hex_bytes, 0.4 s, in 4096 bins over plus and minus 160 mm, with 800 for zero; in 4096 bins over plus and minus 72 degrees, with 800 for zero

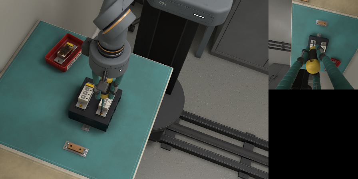R 37 882 566, 0 100 1, -82 0 -57, 28. Base. Camera 1915, 11 83 55, 99 -14 0

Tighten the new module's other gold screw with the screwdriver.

8017F973880A8047B2D91800800800
